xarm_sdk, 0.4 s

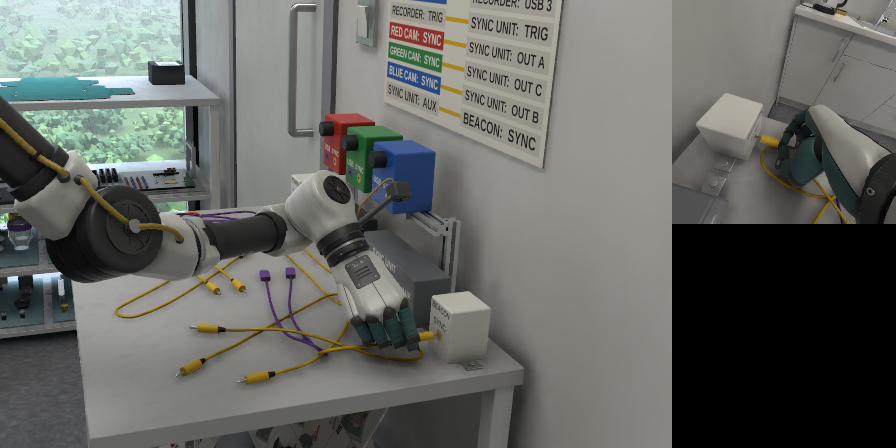R 420 -594 19, 24 -33 -91, -76 -65 3, 0, tips 17 38 106, 20 53 108, 7 45 63, -10 43 55, -22 42 50. Base. Camera -468 -888 494, 87 39 -31, 42 -91 3
arm.set_servo_cartesian([419.7, -594.0, 19.0, 177.9, -23.8, -48.9])
arm.set_gripper_position(0)
arm.move_thumb(17.0, 37.7, 105.9)
arm.move_index(19.6, 53.0, 108.3)
arm.move_middle(6.6, 45.3, 62.6)
arm.move_ring(-10.3, 43.2, 55.3)
arm.move_little(-22.3, 41.6, 50.3)
base.move(0.0, 0.0, 0.0)

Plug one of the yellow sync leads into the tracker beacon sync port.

arm.set_servo_cartesian([422.7, -594.2, 19.8, 177.9, -23.8, -48.8])
arm.move_thumb(18.8, 52.0, 97.8)
arm.move_index(21.8, 39.1, 99.3)
arm.move_middle(6.6, 45.3, 63.0)
arm.move_ring(-10.6, 42.6, 55.8)
arm.move_little(-21.9, 41.6, 50.3)
base.move(0.1, 0.0, 0.0)
